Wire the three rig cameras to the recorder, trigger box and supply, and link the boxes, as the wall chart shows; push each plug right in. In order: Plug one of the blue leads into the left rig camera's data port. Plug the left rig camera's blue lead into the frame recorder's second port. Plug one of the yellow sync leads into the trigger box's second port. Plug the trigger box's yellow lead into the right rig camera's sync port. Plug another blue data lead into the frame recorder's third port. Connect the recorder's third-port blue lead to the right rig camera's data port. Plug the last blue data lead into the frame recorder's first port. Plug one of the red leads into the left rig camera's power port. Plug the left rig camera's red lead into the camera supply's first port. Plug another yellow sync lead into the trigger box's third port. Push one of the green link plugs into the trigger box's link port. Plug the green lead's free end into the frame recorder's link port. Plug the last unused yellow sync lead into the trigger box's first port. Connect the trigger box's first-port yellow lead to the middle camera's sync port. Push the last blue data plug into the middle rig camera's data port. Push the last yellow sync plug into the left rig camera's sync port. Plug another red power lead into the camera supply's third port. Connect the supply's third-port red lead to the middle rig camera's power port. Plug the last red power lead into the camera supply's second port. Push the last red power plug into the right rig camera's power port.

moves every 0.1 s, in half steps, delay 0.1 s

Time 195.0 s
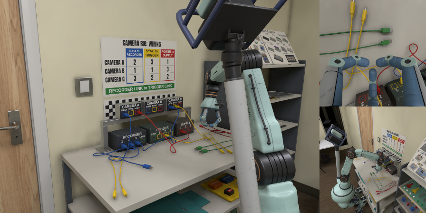C512 R561589547488596474401488500018t500483633i514508632m485509632e580507478

R523516476479440500500
R522518473476440502500
R522518473474442506500
R521520475474446506500
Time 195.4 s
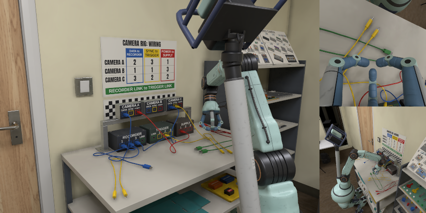C512 R566592540503590456411483459018t500483633i514508632m485509632e578511484

R518524480477458503500
R512530486483472502500
R507528492492486502500
R502522497
